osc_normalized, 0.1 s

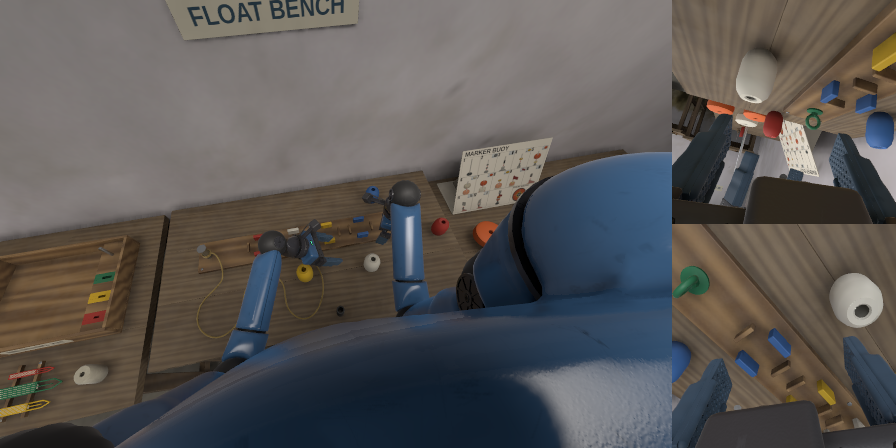R 413 -322 173, 13 2 -99, -79 61 -9, 94. L 406 -133 156, -5 -75 -66, 100 -2 -6, 82. Base. Camera 92 -24 910, 46 -18 -87, -36 -93 0

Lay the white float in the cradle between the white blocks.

[0.000, 0.000, 0.000, 0.000, 0.000, 0.000, -1.00, -0.087, -0.118, -0.054, -0.094, -0.019, -0.044, -0.74, 0.000, 0.000, 0.000]
